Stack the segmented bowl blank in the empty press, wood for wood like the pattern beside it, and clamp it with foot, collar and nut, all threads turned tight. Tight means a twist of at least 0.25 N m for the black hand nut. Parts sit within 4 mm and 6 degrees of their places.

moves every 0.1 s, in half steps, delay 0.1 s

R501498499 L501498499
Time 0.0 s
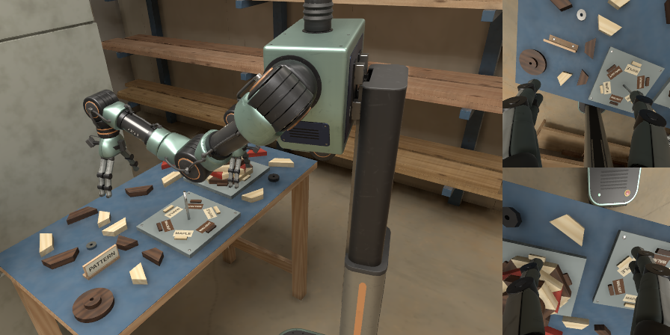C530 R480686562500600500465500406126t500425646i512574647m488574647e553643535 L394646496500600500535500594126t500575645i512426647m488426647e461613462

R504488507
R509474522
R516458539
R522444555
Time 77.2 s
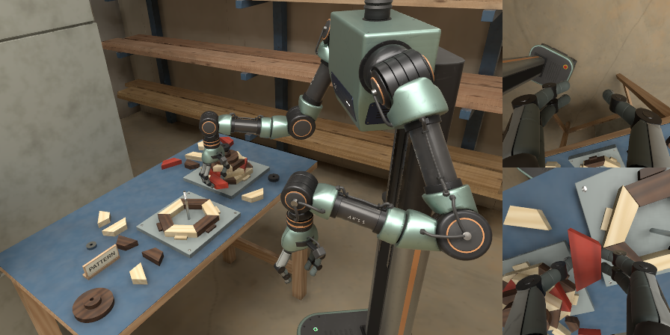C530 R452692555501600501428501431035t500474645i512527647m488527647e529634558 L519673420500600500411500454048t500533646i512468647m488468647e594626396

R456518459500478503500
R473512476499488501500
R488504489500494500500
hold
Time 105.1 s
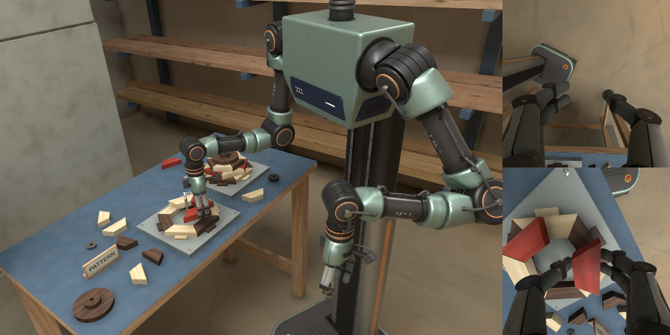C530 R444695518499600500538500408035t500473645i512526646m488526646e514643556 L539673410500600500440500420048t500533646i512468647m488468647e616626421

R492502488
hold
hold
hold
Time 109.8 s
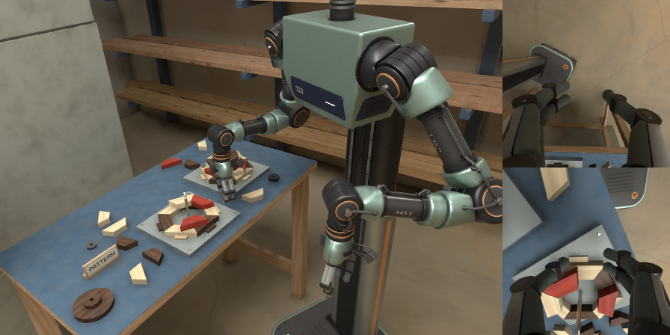C530 R470696546498600499544500410053t500464646i512534646m488534647e535631598 L539673410500600500440500420048t500533646i512468647m488468647e616626421

R583520578
R574520571500498497500
R562516557500498497500
R542512538501498499500
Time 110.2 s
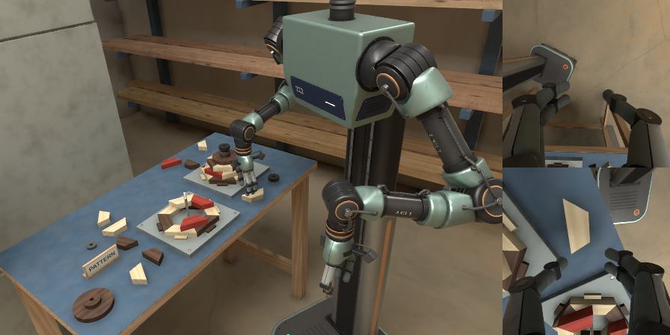C530 R489701564500600500546500411054t500464646i512535646m488535647e541614617 L539673410500600500440500420048t500533646i512468647m488468647e616626421

R524508521
R512504511
R503500503
hold
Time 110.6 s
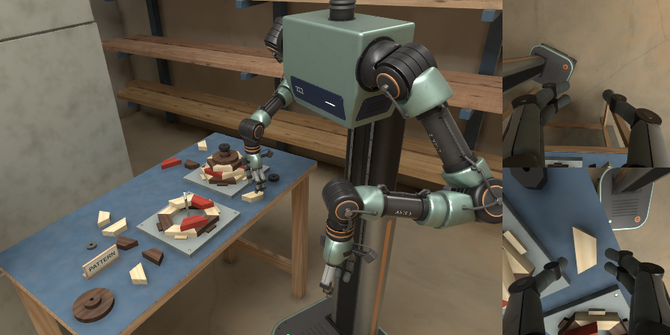C530 R492702567500600500546500411054t500464646i512535646m488535647e542611619 L539673410500600500440500420048t500533646i512468647m488468647e616626421

hold
hold
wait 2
R499500499
hold
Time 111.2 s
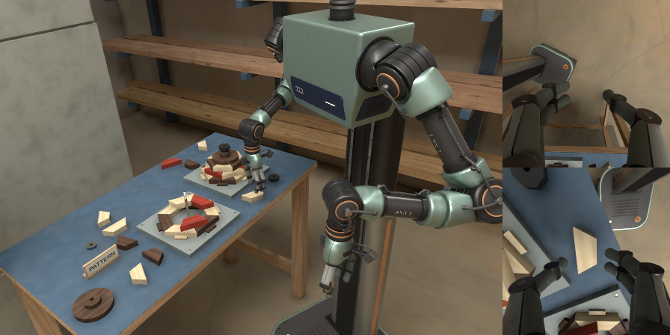C530 R492702567500600500546500411054t500464646i512535646m488535647e542611619 L539673410500600500440500420048t500533646i512468647m488468647e616626421

hold
hold
R501512501
R501528501
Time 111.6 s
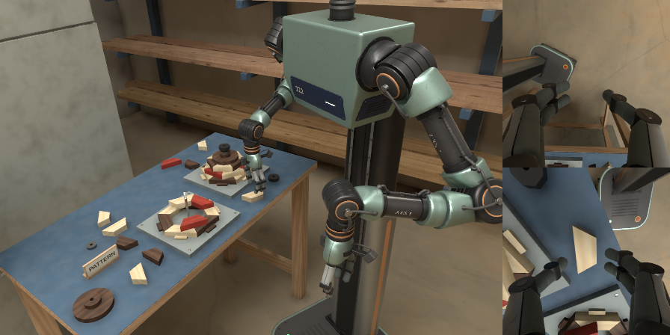C530 R492703567500600500546500411054t500464646i512535646m488535647e542612618 L539673410500600500440500420048t500533646i512468647m488468647e616626421

R500540500
R500544500t500504500i500496500m500496500
R500536500t500508500i500493500m500493500
R500522500t500504500i500497500m500497500
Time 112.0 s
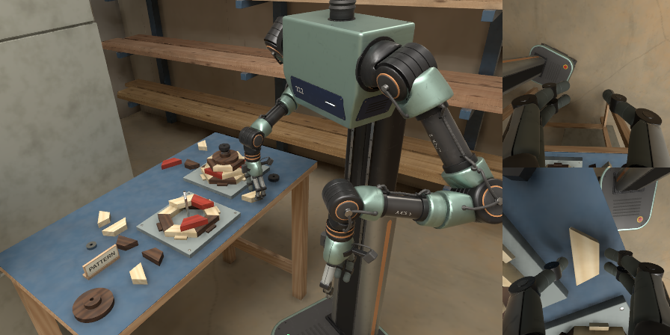C530 R492712567500600500546500411048t500467646i512532646m488532647e546617611 L539673410500600500440500420048t500533646i512468647m488468647e616626421

R500510500t500503500i500498500m500497500
Rt500505500i500495500m500495500
Ri500495500
Ri500495500m500495500
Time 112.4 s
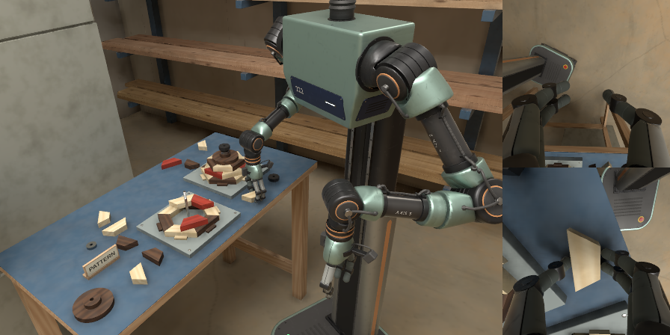C530 R492713567500600500546500411038t500472646i512528647m488528647e547618610 L539673410500600500440500420048t500533646i512468647m488468647e616626421

Ri500499500m500499500
Rt500506498i500497499m500497499
R500496500t500509497i500495498m500494498
R500484500500502500500
R497470497500508500500t500509498i500493499m500493499
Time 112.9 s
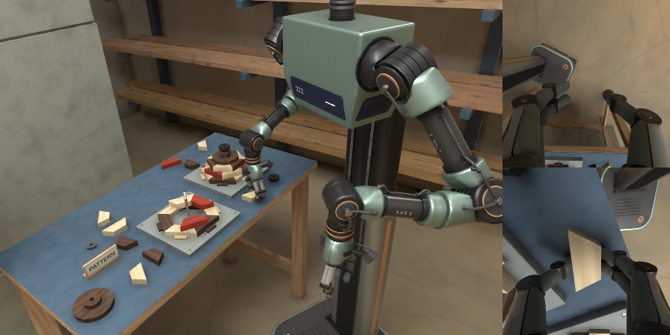C530 R492712567500600500546500411036t500474645i512527646m488527646e546617611 L539673410500600500440500420048t500533646i512468647m488468647e616626421

R483458483500526500500
R466450468500546500500
R453450456500568500500m500492498
R448454450499584499500
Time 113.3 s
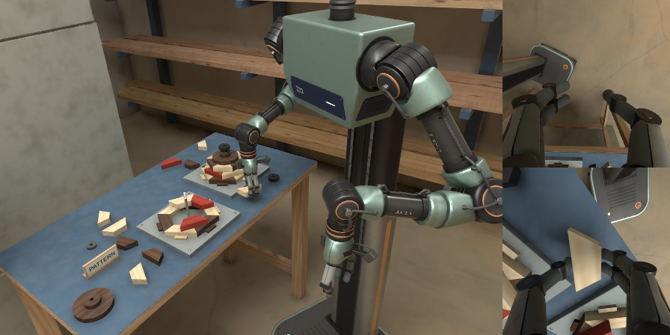C530 R485702560500600500513500401035t500474645i512527647m488527647e541620611 L539673410500600499440500420048t500533646i512468647m488468647e616626421

R448462450500590500500
R448468450500594500500
R449476452500592500500
R447480453500594500500
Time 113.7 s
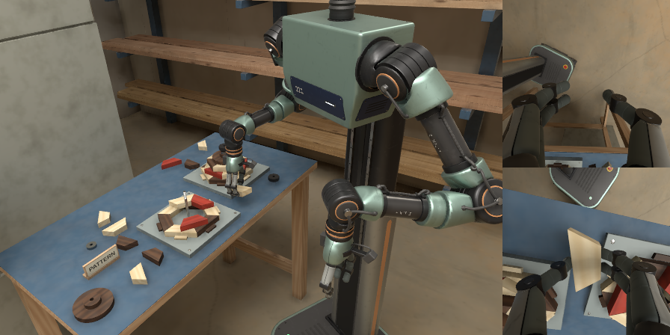C530 R473695550501600500446500416035t500474645i512526647m488526647e534631599 L539673410500600500440500420048t500533646i512468647m488468647e616626421

R447486453499592501500
R443492451499594501500
R440500451500590500500
R440504451500582500500
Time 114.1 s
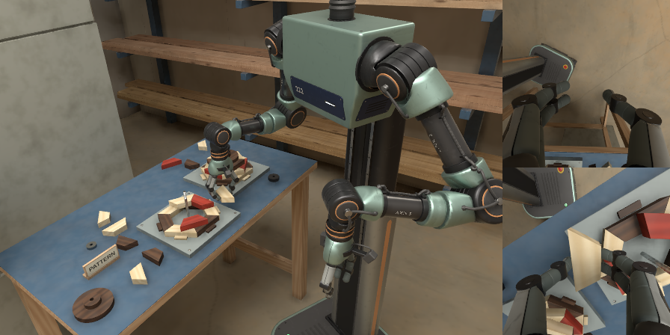C530 R461693539500600500405500470035t500474645i512526647m488526647e526639584 L539673410500600500440500420048t500533646i512468647m488468647e616626421

R444508456500568500500
R452510465500550500500
R469508477500532500500
R484506488500518503500
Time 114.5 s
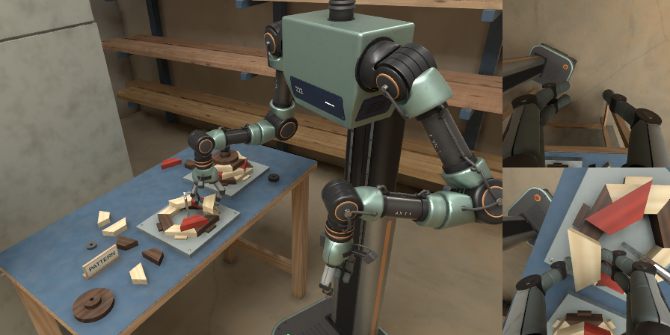C530 R450696531501600500400501509035t500474645i512526647m488526647e518642571 L539673410500600500440500420048t500533646i512468647m488468647e616626421

R493502495
hold
R501498501500500500500
hold
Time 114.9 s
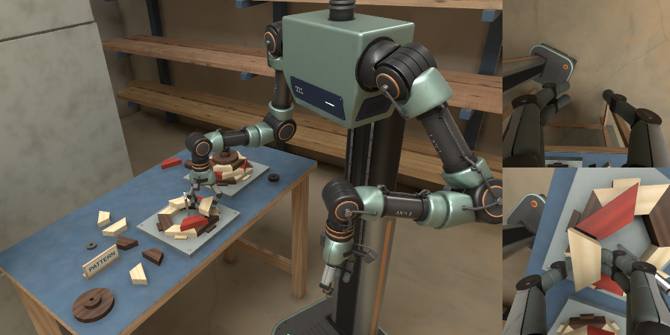C530 R449696530500600500401500513035t500474645i512526647m488526647e517642570 L539673410500600500440500420048t500533646i512468647m488468647e617626421

hold
hold
hold
R503498503
R504498504
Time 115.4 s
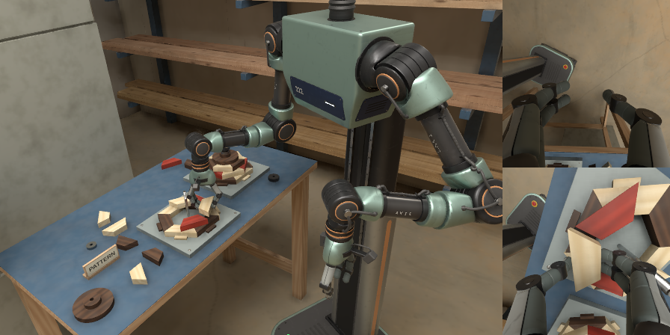C530 R449696530500600500401500513035t500474645i512526647m488526647e517642570 L539673410500600500440500420048t500533646i512468647m488468647e616626421

R504498504
hold
hold
R503508503499500499500
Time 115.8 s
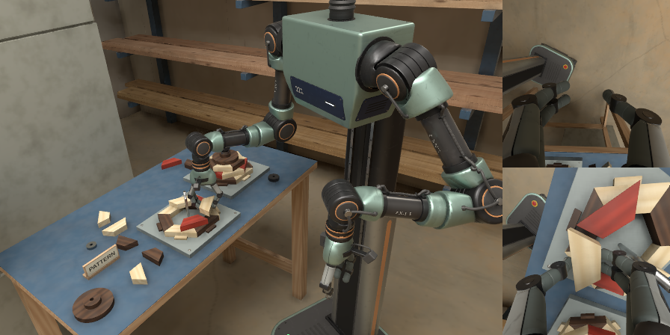C530 R449696530500600500401500513035t500474645i512526647m488526647e518642571 L539673410500600500440500420048t500533646i512468647m488468647e616626421

R505518503497500500500
R503522503
R496522501
R491516502
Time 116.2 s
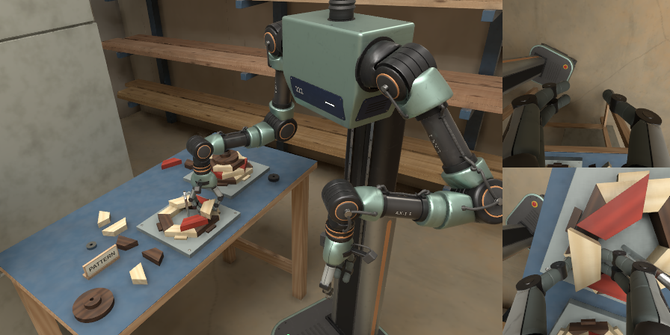C530 R449701530500600499401500513035t500474645i512526647m488526647e518642571 L539673410500600500440500420048t500533646i512468647m488468647e616626421

R493512501
R496508501
R500506503
hold
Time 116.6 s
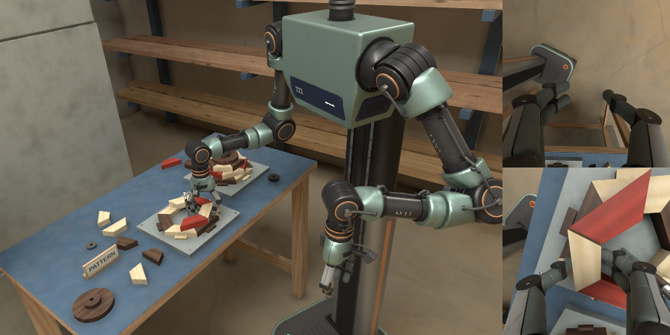C530 R448703531500600499401500513035t500474645i512526647m488526647e517642570 L539673410500600500440500420048t500533646i512468647m488468647e616626421

hold
hold
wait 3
R500498500
hold
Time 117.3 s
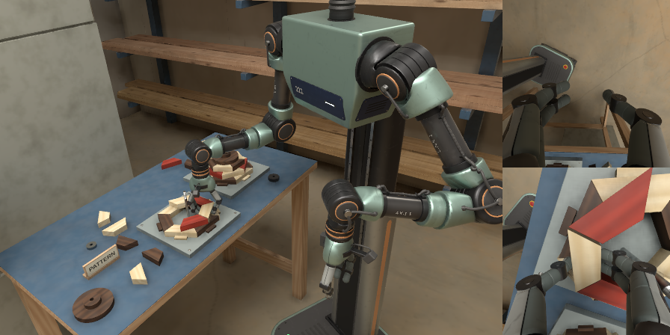C530 R448703531500600499401500513035t500474645i512526647m488526647e517642570 L539673410500600500440500420048t500533646i512468647m488468647e616626421

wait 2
Rt500504499i500497499m500497499
R501498501500498500500t500500501i500499500m500499500
Rt500498500i500502500m500501500
R501496501t500497500i500503500m500503500
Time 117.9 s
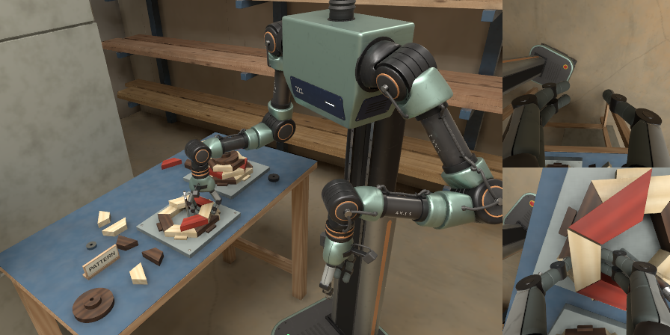C530 R448703530500600499401500512038t500472646i512527647m488527647e517642570 L539673410500600500440500420048t500533646i512468647m488468647e616626421

R503482500t500497499i500504500m500504500
R501464501t500496500i500504500m500505500
R501434501m500503500
R501410501
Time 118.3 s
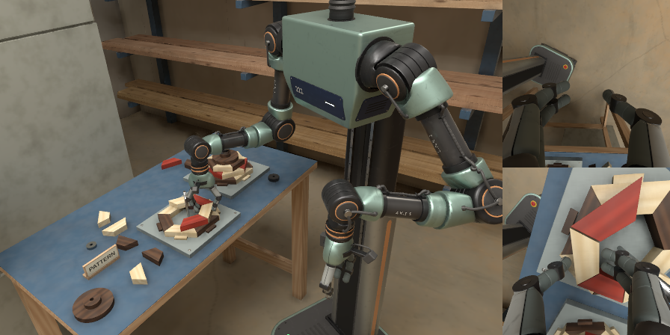C530 R448695530500600499401500512046t500468646i512531647m488532647e516642572 L539673410500600500440500420048t500533646i512468647m488468647e616626421

R501406501
R501416501
R501440501
R501464501
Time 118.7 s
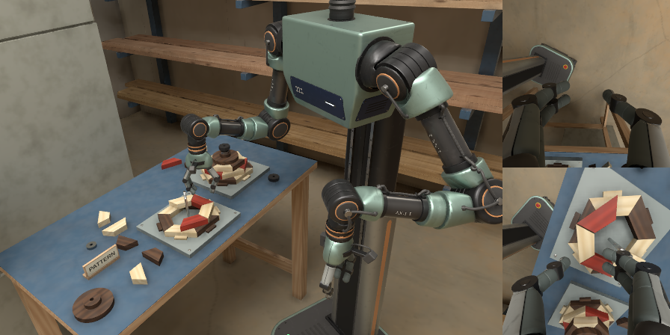C530 R448678530500600499401500512047t500468646i512532647m488532647e511641574 L539673410500600500440500420048t500533646i512468647m488468647e616626421

R501482501
R501494501
hold
hold
B501499500
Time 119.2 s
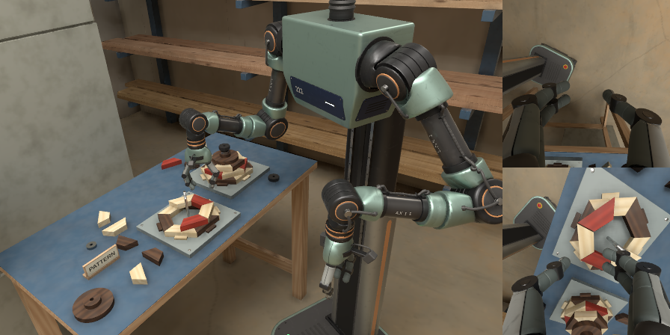C530 R448676530500600499401500512047t500468646i512532647m488532647e510641574 L539673410500600500440500420048t500533646i512468647m488468647e616626421

B506494497
B515483491
B525472485
B533463482
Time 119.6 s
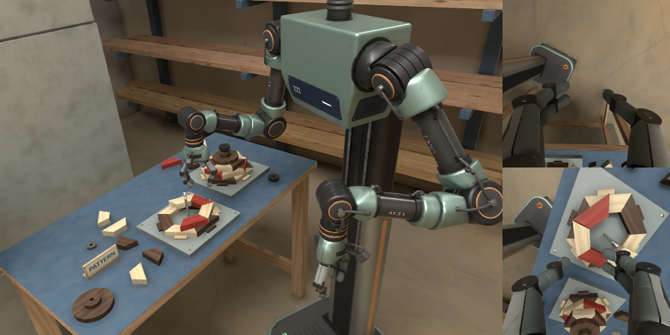C530 R442675535499600499401499514047t500468646i512532647m488532647e503641578 L530673413499600500438500422048t500533646i512468647m488468647e606626423

B537459480
B535460480
B531465481
B524474486
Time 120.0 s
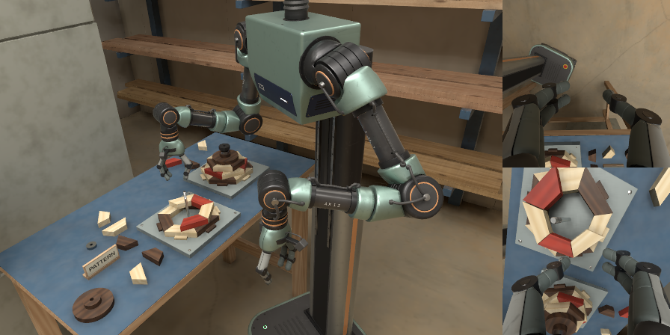C530 R418677553501600499402501520047t500468646i512532647m488532647e486641590 L498673425501600499433500426048t500533646i512468647m488468647e579626428

B514485491
hold
hold
hold
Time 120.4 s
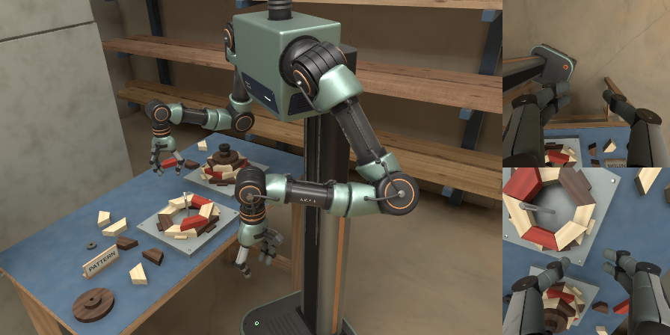C530 R416676556500600499402500522047t500468646i512532647m488532647e483641593 L494673427500600499432500427048t500533646i512468647m488468647e573625429

hold
hold
hold
hold
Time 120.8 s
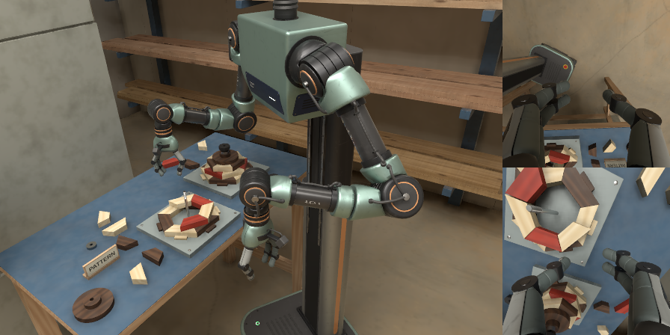C530 R415676556500600499402500522047t500468646i512532647m488532647e482641592 L494673427500600500432500427048t500533646i512468647m488468647e573626430

hold
hold
hold
R496502514500494500500t500496500i500504500m500504500
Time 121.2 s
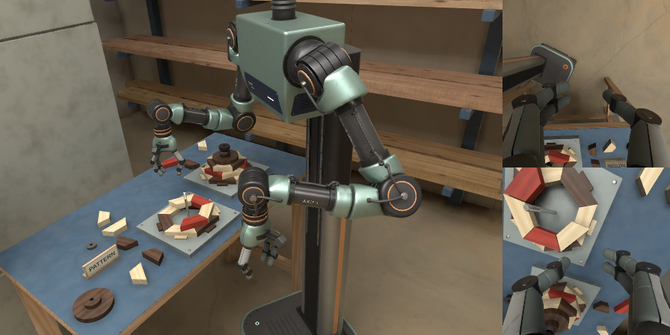C530 R416676556500600499402500522047t500468646i512532647m488532647e482641593 L494673427500600500432500427048t500533646i512468647m488468647e573626430

R490508533500486500500
R482516561500470500500i500503500
R477522582500454500500
R476526596500438500500
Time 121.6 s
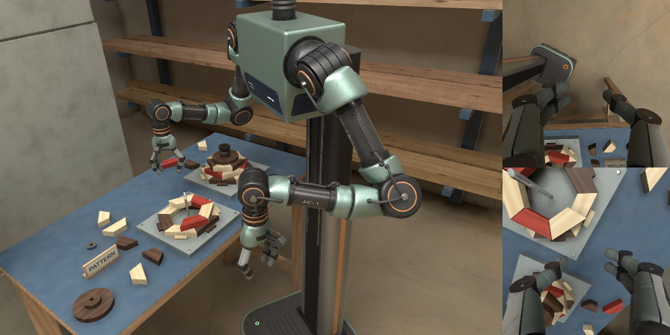C530 R412679568500600499400500499054t500464646i512535647m488535647e478635609 L494673427500600500432500427048t500533646i512468647m488468647e572626430

R474528601499426501500
R473528602500418503500
R475526595501416501500
R475526592500412500500
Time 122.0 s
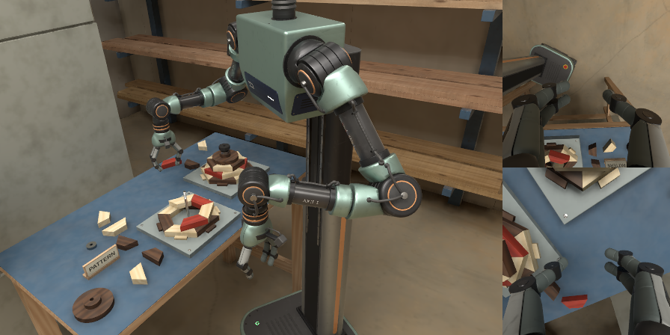C530 R406686590500600499418500443054t500464646i512535647m488535647e474620629 L494673427500600500432500427048t500533646i512468647m488468647e573626430

R475524592500412500500
R475524589501414501500
R477524588501416501500
R477524588501418501500
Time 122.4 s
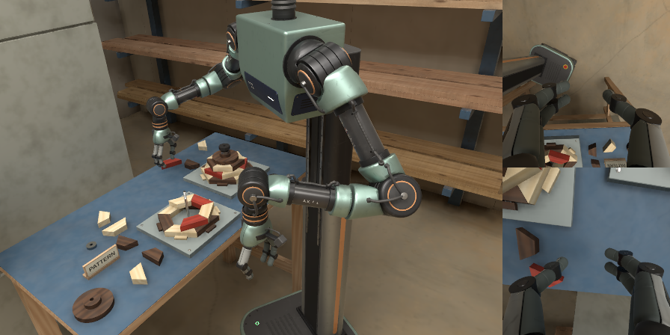C530 R400692609501600500469500405054t500464646i512535647m488535647e471611637 L494673427500600500432500427048t500533646i512468647m488468647e573626430

R478524589501420501500
R476524591501424501500
R475526592501428501500
R477524585501440501500
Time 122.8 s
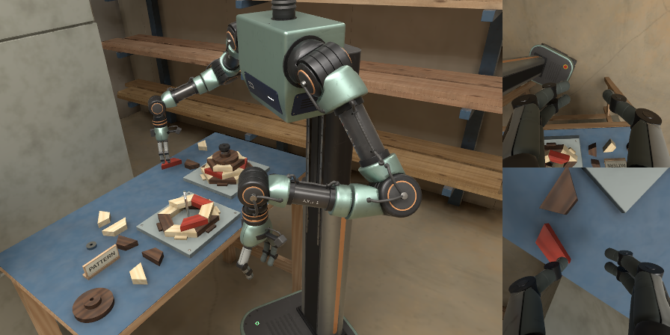C530 R395697630500600500525500403054t500464646i512535647m488535647e468609637 L494673427500600500432500427048t500533646i512468647m488468647e573626430

R483522571501454501500
R488516553501470501500
R494508532500484500500
R498502515500492500500
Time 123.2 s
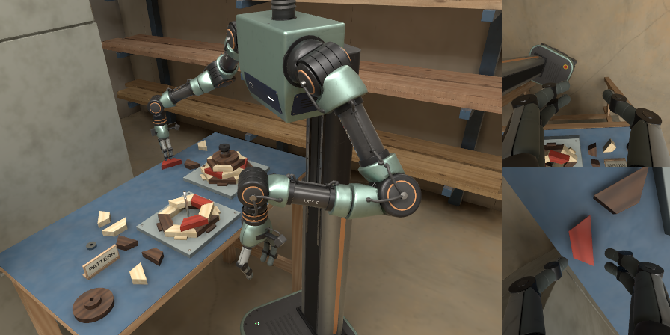C530 R391702642500600499548499412054t500464646i512535647m488535647e464611634 L494673427500600499432500427048t500533646i512468647m488468647e572626430

R501500504501496501500
hold
hold
hold
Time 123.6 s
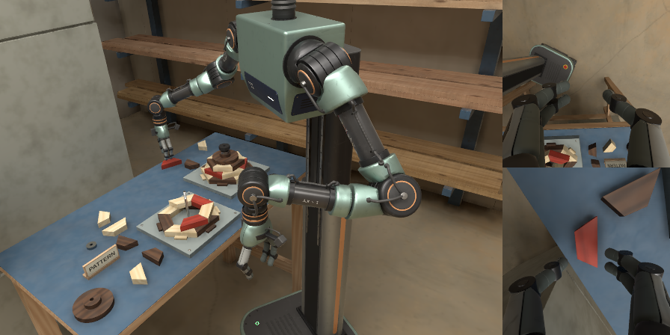C530 R391702643500600500550500413054t500464646i512535647m488535647e463611633 L494673427500600499432500427048t500533646i512468647m488468647e572626430

hold
hold
R503496497
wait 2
R501512499
R501526499
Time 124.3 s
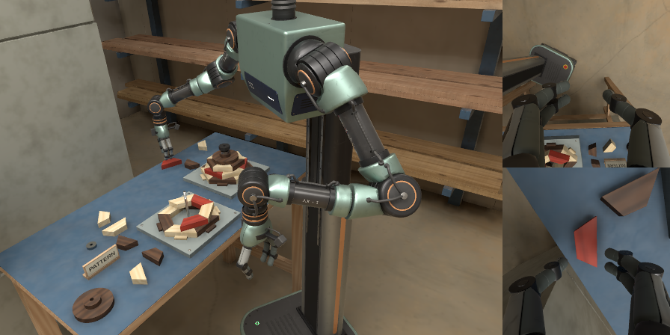C530 R391702642500600500550500413054t500464646i512535647m488535647e463612633 L494673427500600500432500427048t500533646i512468647m488468647e572626430

R501540499501500499500
R501546499t500505500i500496500m500496500
R503536497t500508500i500493500m500493500
R503520497500500500500t500504499i500497499m500497499
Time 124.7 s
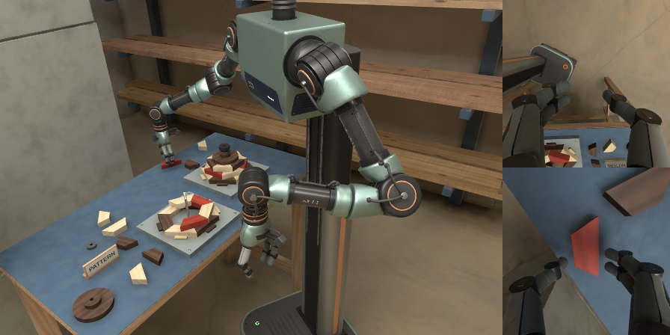C530 R391711642500600500549500413051t500466646i512534647m488534647e460617626 L494673427500600499432500427048t500533646i512468647m488468647e572626430

R503508500t500503500i500497500m500497500
Rt500505500i500495500m500495500
Ri500496500m500496500
Ri500495500m500495500
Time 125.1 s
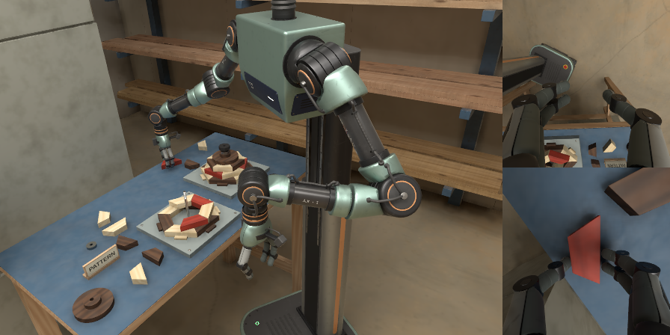C530 R391713642500600500550500413039t500472646i512528647m488529647e459618625 L494673427500600499432500427048t500533646i512468647m488468647e573626430

Rt500502499i500499500m500499500
Rt500505498i500496499m500497499
R503496500t500509497i500494498m500494498
R503484497500502500500
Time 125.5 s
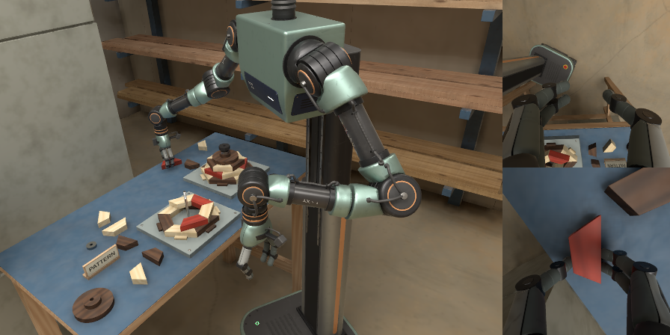C530 R391713642501600500550500413036t500474645i512527646m488527646e459618625 L494673427500600500432500427048t500533646i512468647m488468647e572626430

R503470492500504500500t500509498i500494499m500494499
R503464468501514501500
R506466438501526501500
R511464407500542500500t500508498i500493499m500493499
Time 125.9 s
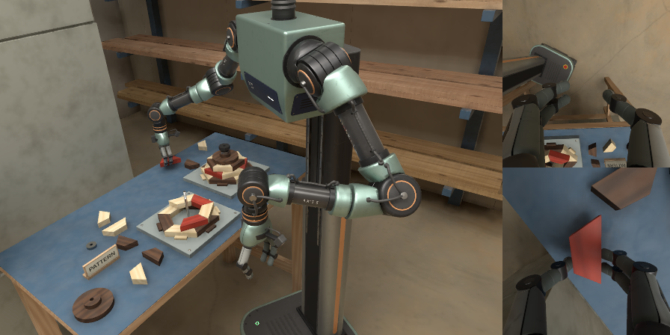C530 R392707635500600501540501408035t500474645i512527647m488527646e464616629 L494673427500600499432500427048t500533646i512468647m488468647e573626430

R513462389499556501500
R515466382497568500500
R518470385497574500500
R519472386500578500500
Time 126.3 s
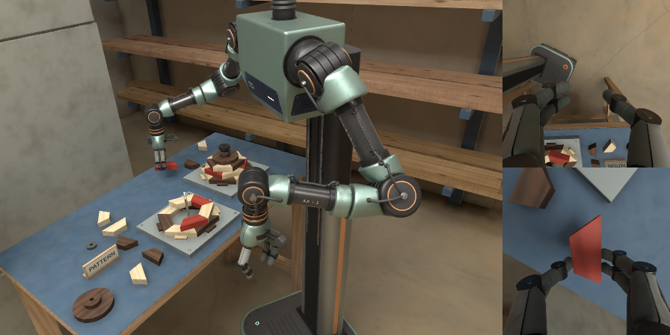C530 R394700610500600500493500400035t500474645i512527647m488527647e469620628 L494673427500600499432500427048t500533646i512468647m488468647e572626430

R520476391500580500500
R522476389497582500500
R523480394497580500500
R527484392500580500500
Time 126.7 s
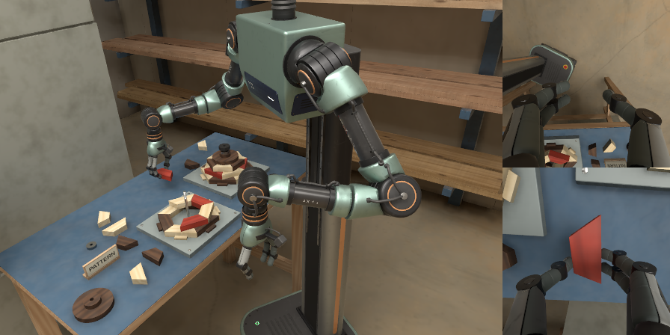C530 R399695583500600500432500427035t500474645i512527647m488527647e472629616 L494673427500600499432500427048t500533646i512468647m488468647e572626430

R530486390500580500500
R532488388499580501500
R535492389499576501500
R536498390499568499500
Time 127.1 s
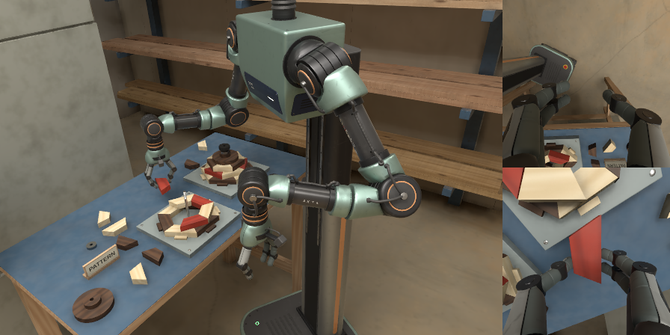C530 R405693562499600500405499470035t500474645i512527647m488527647e478640594 L494673427500600500432500427048t500533646i512468647m488468647e573626430

R539502393499562499500
R535508410500546500500
R528512429500534500500
R520510453500520500500
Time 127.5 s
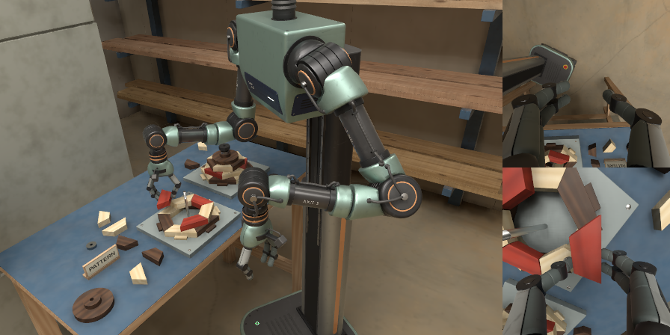C530 R412695541500600500400500507035t500474645i512527647m488527647e485643572 L494673427500600500432500427048t500533646i512468647m488468647e573626430

R511508474500510500500
R506504489
R503500500499502501500
hold
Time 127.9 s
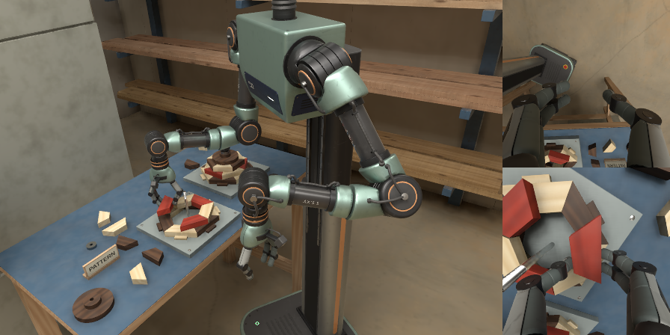C530 R413696537500600500401500513035t500474645i512527647m488527647e487643567 L494673427500600500432500427048t500533646i512468647m488468647e573626430

hold
L501498501
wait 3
R500500503
hold
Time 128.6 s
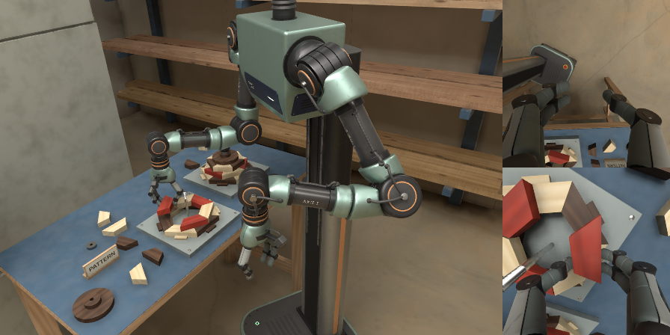C530 R413696537500600500401500513035t500474645i512527647m488527647e487643568 L494673427500600500432500427048t500533646i512468647m488468647e572626430

hold
hold
R500508506
R501518507499502499500
R505522506
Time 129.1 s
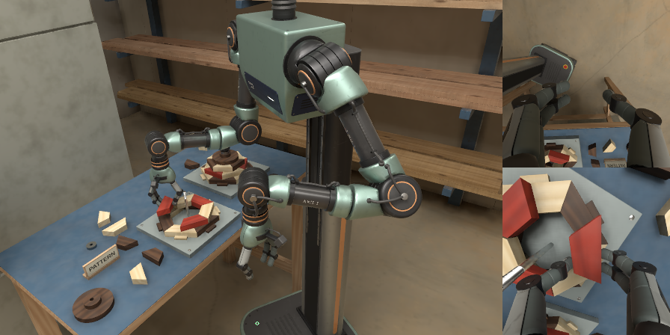C530 R413698538500600500401500513035t500474645i512527647m488527647e486643569 L494673427500600500432500427048t500533646i512468647m488468647e572626430

R508520503
R510516502
R510514502
R507508502
